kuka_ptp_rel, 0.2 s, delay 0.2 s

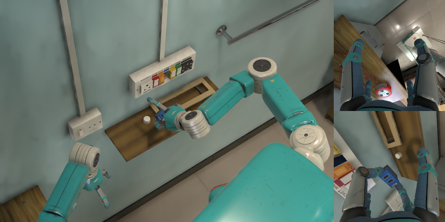R joints 69 48 -74 124 29 -96 -12, 501 -181 140, 74 -15 -66, -4 96 -26, 39, tips 0 -25 122, 78 0 121, 0 27 122, -78 0 120. L joints 77 47 -73 95 -93 86 -27, 477 175 109, 0 0 -100, 0 -100 0, 126, tips 0 73 123, 73 0 123, 0 -73 123, -73 0 123. Torso joints 506. Base. Camera -76 517 1431, 37 -45 -81, -73 -68 5

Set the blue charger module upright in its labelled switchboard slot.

R: PTP_REL {A1 3.29, A2 5.46, A3 -7.87, A4 3.15, A5 -9.84, A6 1.08, A7 -11.89}
R: GRIP(24.0)
R: SET_index({index_x -2.7, index_y 0.0, index_z 1.0})
R: SET_ring({ring_x 0.9, ring_y 0.0, ring_z 0.6})
L: PTP_REL {A1 0.02, A2 -0.06, A3 -0.01, A4 -0.05, A5 0.00, A6 0.02, A7 0.01}
